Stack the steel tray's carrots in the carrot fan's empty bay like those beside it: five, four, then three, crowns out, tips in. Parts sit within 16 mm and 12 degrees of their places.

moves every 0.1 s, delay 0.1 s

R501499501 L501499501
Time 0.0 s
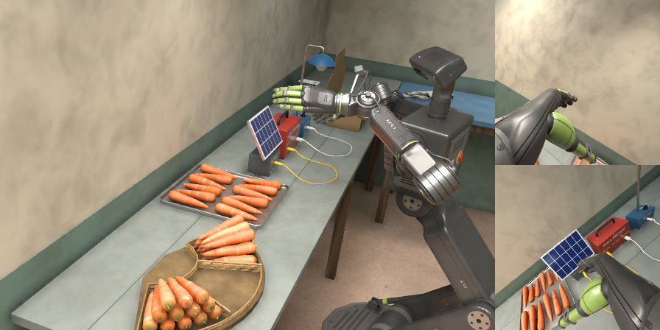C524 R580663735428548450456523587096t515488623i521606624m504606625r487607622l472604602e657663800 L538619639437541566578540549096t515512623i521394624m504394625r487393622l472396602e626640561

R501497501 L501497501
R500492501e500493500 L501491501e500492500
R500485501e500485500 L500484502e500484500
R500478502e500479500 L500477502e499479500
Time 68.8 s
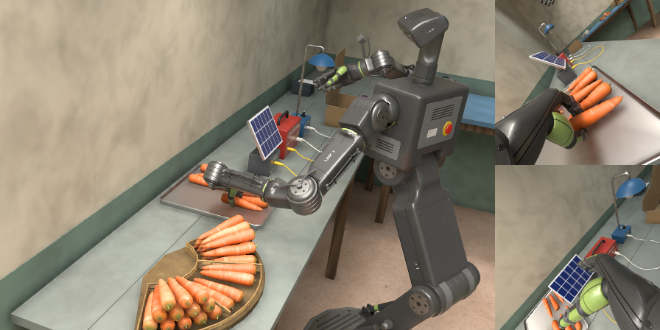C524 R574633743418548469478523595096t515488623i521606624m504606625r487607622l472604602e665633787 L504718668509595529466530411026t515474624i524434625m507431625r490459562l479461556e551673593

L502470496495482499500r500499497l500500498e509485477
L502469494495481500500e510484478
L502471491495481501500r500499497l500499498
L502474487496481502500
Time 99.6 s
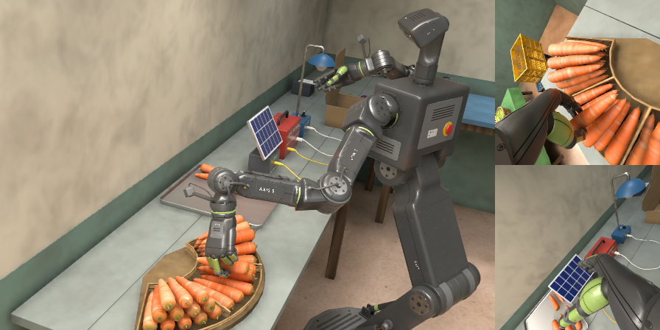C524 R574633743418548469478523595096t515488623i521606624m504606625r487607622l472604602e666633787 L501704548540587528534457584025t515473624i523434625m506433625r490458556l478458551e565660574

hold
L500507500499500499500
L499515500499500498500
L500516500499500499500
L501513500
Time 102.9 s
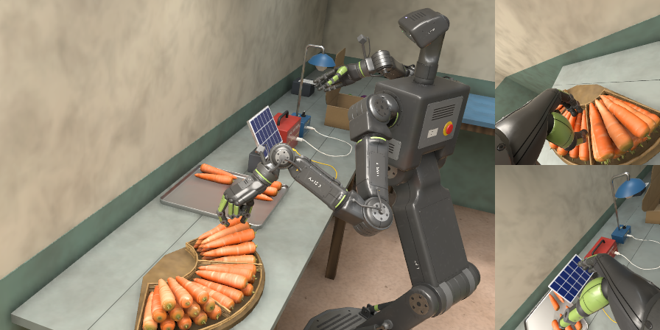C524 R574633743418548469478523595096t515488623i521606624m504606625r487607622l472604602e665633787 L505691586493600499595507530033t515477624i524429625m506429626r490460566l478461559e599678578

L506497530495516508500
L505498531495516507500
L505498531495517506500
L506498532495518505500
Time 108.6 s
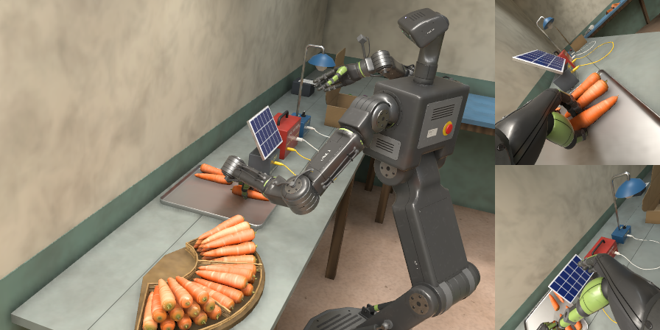C524 R574633743418548469478523595096t515488623i521606624m504606625r487607622l472604602e665633787 L515723692506595530470531410025t515474624i524434625m507433625r490460563l479461556e549676599

L501472500499495499500m499507498
L501464498498490498500r500500497l500500498e493479483
L501461496497485497500
L500460491497482497500r499499497l500500498
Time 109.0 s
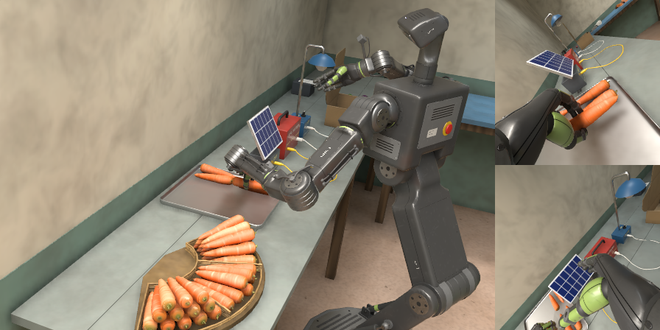C524 R574633743418548469478524595096t515488623i521606624m504606625r487607622l472604602e665633787 L515710691504596528484529406025t515474624i524434625m506433625r491460559l479460554e547668592

L499461486497481498500
L499466479497481499500
L499472474497481500500r500499499l500499499
L498479469496481501500
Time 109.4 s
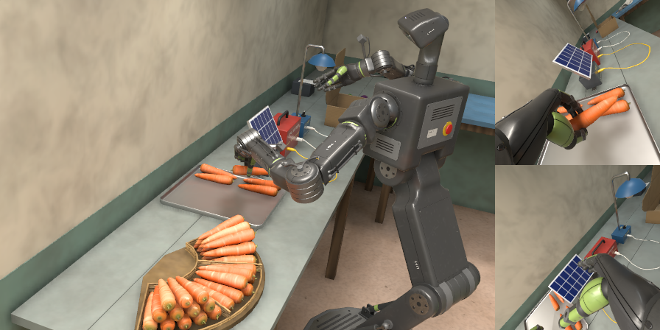C524 R574633743418548469478523595096t515488623i521606624m504606625r487607622l472604602e665633787 L514696682499597525511525404025t515474624i524434625m506433625r490459557l479460552e551658581

L497485465496481502500
L496492463496481503500r500499499l500499499
L496495462496481503500
L497497462496481504500
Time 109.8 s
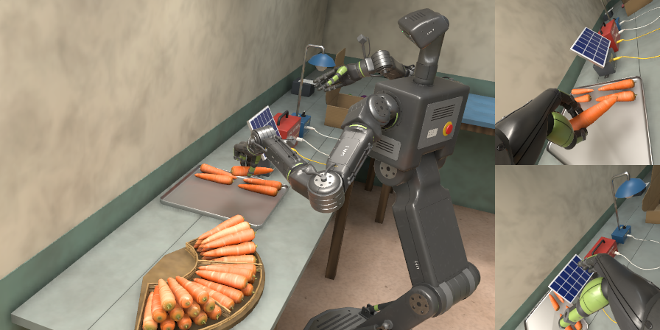C524 R574633743418548469478523595096t515488623i521606624m504606625r487607622l472604602e665633787 L512692667489598518537521409025t515474624i524434625m506433625r490458556l478458551e566661574

L497498462496481504500
L497497463496481504500
L496497464497481504500
L496497463497482504500
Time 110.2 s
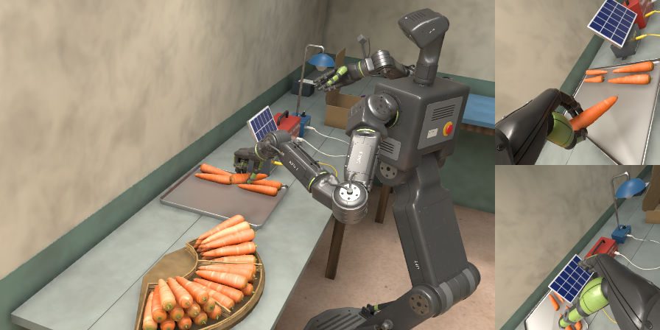C524 R574633743418548469478523595096t515488623i521606624m504606625r487607622l472604602e665633787 L510691650480598509560519422025t515474624i524434625m506433625r490458556l478458551e582666571

L496497463498482504500e535516504
L497498462498481504500e535522511
L497498463499481504500e531518510
L496498462499481503500e526511507
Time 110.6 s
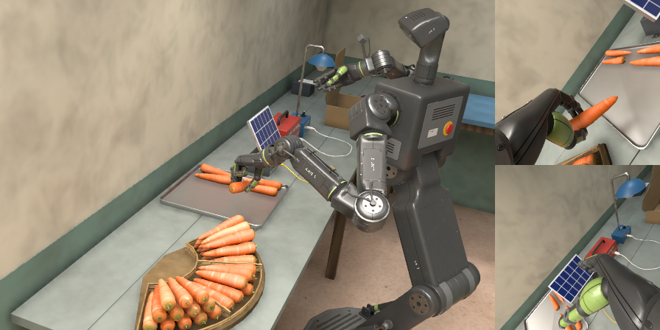C524 R574633743418548469478523595096t515488623i521606624m504606625r487607622l472604602e665633787 L509690635474597501576521439025t515474624i524434625m506433625r490458556l478458551e593671573

L495497461500481502500e521508506
L495498461501481501500e518507506
L495499461502481500500e514506506
L495499460503481499500e510505505
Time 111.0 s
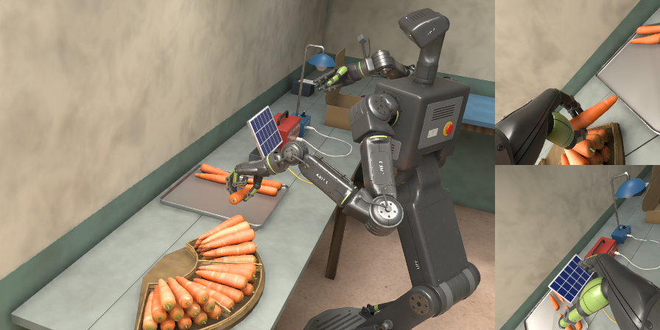C524 R574633743418548469478523595096t515488623i521606624m504606625r487607622l472604602e665633787 L506690616473596494591524466025t515474624i524434625m506433625r490458556l478458551e604676577

L494499461503481498500e505504503
L494499462504481497500
L494499462504482496500
L495500462504482495500
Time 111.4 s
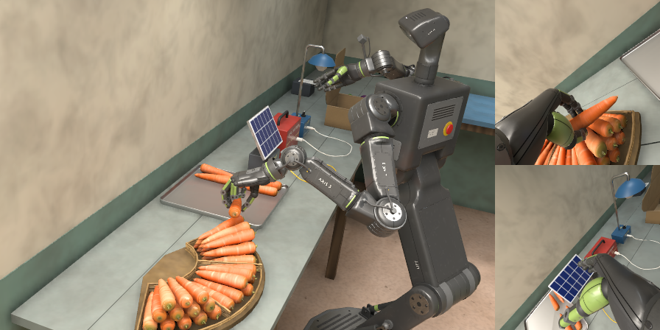C524 R574633743418548469478523595096t515488623i521606624m504606625r487607622l472604602e665633787 L504691601478597494597521490025t515474624i524434625m506433625r490458556l478458551e605677578

L495500463505482494500
L494500464505483493500
L494499465505483492500
L495499466505484492500
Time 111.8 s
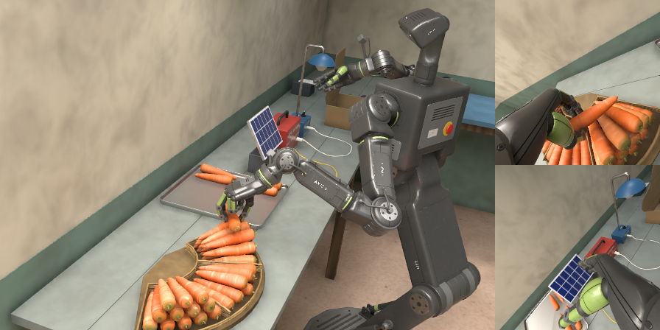C524 R574633743418548469478523595096t515488623i521606624m504606625r487607622l472604602e665633787 L502691583491600498597510521025t515474624i524434625m506433625r490458556l478458551e599676576

L495500467505484491500
L495500467504484490500
L495500467504484490500
L495500467503484490500
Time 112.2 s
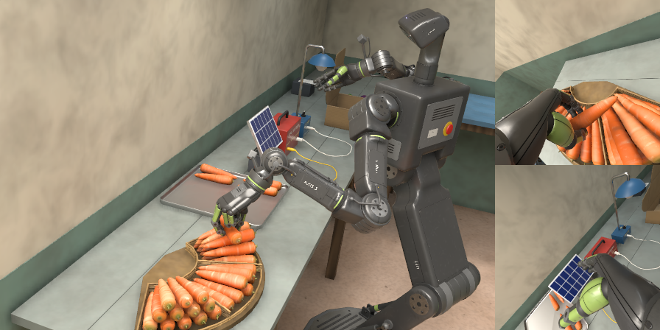C524 R574633743418548469478523595096t515488623i521606624m504606625r487607622l472604602e665633787 L501692570503600504591496540025t515474624i524434625m506433625r490458556l478458551e593673574

L494500467503484490500
L494501467503485489500
L495503467502485489500
L495505467501484489500
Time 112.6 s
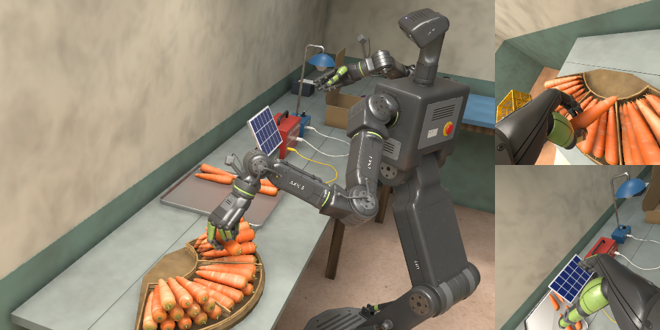C524 R574633743418548469478523595096t515488623i521606624m504606625r487607622l472604602e666633787 L499694554519597514576477561025t515474624i524434625m506433625r490458556l478458551e580665571

L495508468500484490500
L496513472499486491500
L498517478499487492500
L499517486498489494500
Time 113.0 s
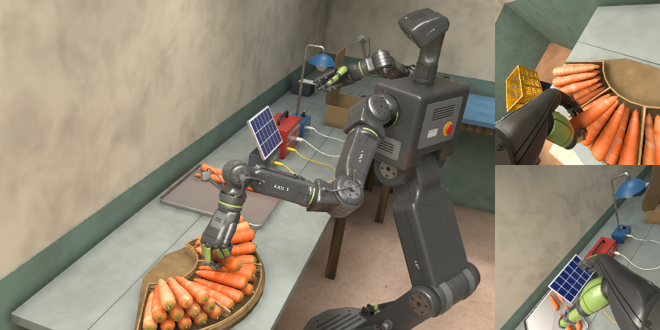C524 R574633743418548469478523595096t515488623i521606624m504606625r487607622l472604602e666633787 L497700542529594520556466575025t515474624i524434625m506433625r490458556l478458551e570659571

L499514494497492496500
L500508498498496498500
hold
hold
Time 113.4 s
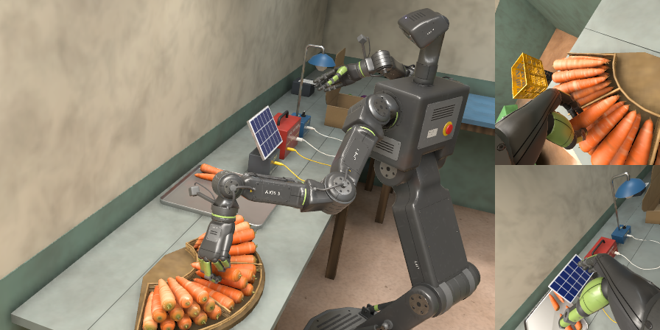C524 R574633743418548469478523595096t515488623i521606624m504606625r487607622l472604602e666633787 L497704540531593521549466580025t515474624i524434625m506433625r490458556l478458551e567659572

hold
hold
L501505500498500499500t500487497r500499499
L502512500497501497500
L502514500e499499500
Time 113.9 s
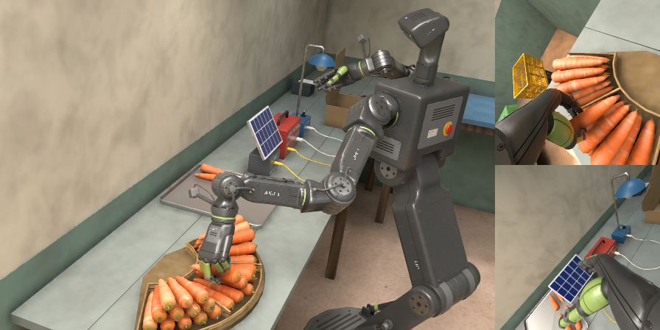C524 R574633743418548469478523595096t515488623i521606624m504606625r487607622l472604602e666633787 L497707540533592518549466581025t515474624i524434625m506433625r490457556l478458551e567660573

L502511501
L502508501
L502507501t500490498i499505499m500506498
Lt500497500i500502500m500502500
